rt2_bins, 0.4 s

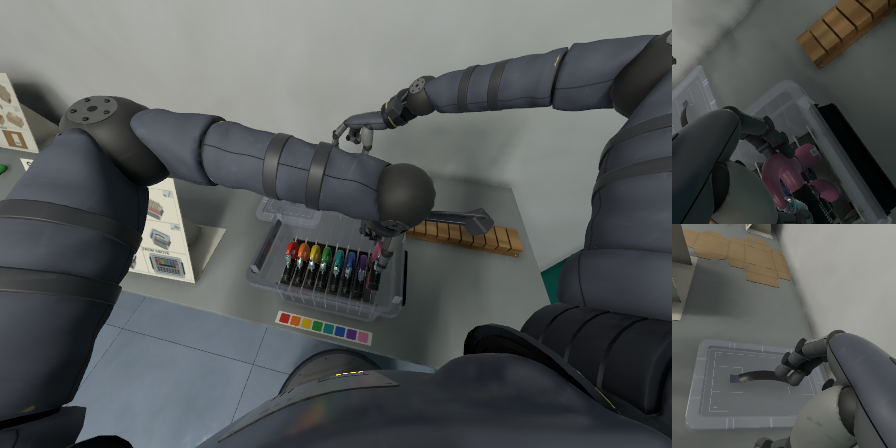R 607 -167 241, -8 35 -93, 76 63 17, 58, tips 15 10 124, 24 83 125, 6 83 125, -10 40 66, -21 40 59. L 312 -158 218, -23 14 -96, -87 42 27, 50, tips 15 -14 124, 24 -76 125, 6 -81 126, -10 -43 56, -22 -42 51. Base. Camera 121 -18 619, 57 -14 -81, -24 -97 0

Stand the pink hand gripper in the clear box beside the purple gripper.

0 128 128 128 128 128 128 137 128 133 128 128 123 128 128 123 128 128 128 128 128 127 128 129 127 101 129 127 129 162 128 128 128 128 128 128 128 128 128 128 128 128 128 128 128 128 128 128
